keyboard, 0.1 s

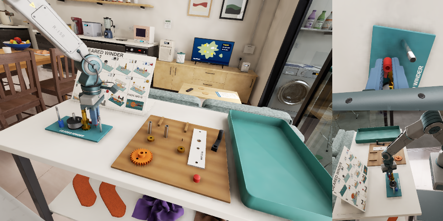R -251 361 561, 0 100 0, 0 0 -100, 14. Camera 406, 4 46 89, 100 -10 0

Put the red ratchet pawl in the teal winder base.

> f3 x7
